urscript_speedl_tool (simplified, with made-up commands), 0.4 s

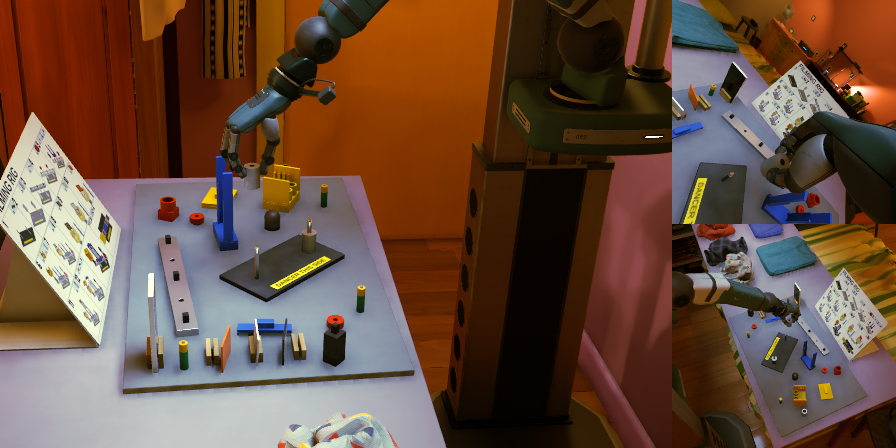R -116 666 1473, 0 100 0, -95 0 -31, 19, tips 16 29 124, 20 64 125, 4 62 126. Base. Camera 885, 2 46 89, 100 -4 0

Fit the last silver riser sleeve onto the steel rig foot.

speedl(in_tool([0.050, -0.003, 0.154, 0.00, -0.01, -0.07]), a=5)
rq_move(245)
set_thumb([-0.002, -0.002, 0.001])
set_index([0.001, 0.003, 0.002])
set_middle([0.002, 0.001, 0.000])
set_base([0.000, 0.000, 0.000])
